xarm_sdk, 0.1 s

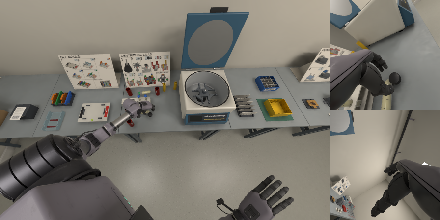R 414 -302 393, 87 -43 -24, 41 38 83, 96, tips 15 -12 123, 26 105 124, 5 106 125, -16 106 122, -40 102 103. L 411 411 59, 0 0 -100, -96 27 0, 52, tips 15 -13 125, 23 -80 125, 5 -80 126, -11 -40 66, -27 -38 59. Base. Camera 205 42 930, 32 29 -90, 68 -73 0
right.set_servo_cartesian([413.8, -301.6, 393.2, 106.2, 30.2, 72.3])
right.set_gripper_position(850)
right.move_thumb(15.0, -12.1, 123.1)
right.move_index(25.9, 105.4, 124.4)
right.move_middle(5.0, 106.4, 125.3)
right.move_ring(-16.1, 106.2, 121.7)
right.move_little(-39.7, 102.0, 103.2)
left.set_servo_cartesian([411.1, 411.2, 58.7, 179.9, -0.1, -105.4])
left.set_gripper_position(461)
left.move_thumb(15.3, -13.1, 124.7)
left.move_index(23.5, -80.0, 125.2)
left.move_middle(5.0, -80.4, 125.5)
left.move_ring(-11.3, -40.4, 66.0)
left.move_little(-27.1, -37.9, 59.1)
base.move(0.0, 0.0, 0.0)

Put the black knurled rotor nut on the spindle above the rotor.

right.set_servo_cartesian([413.8, -301.5, 393.3, 106.2, 30.2, 72.3])
right.move_ring(-16.1, 106.2, 121.8)
left.set_servo_cartesian([409.6, 403.1, 32.7, 179.8, 0.0, -106.3])
left.set_gripper_position(418)
left.move_thumb(15.3, -17.1, 124.3)
left.move_index(23.5, -78.5, 125.2)
left.move_middle(5.0, -78.4, 125.5)
left.move_ring(-11.4, -40.4, 66.1)
left.move_little(-27.4, -37.8, 59.1)
base.move(0.1, -0.2, 0.0)
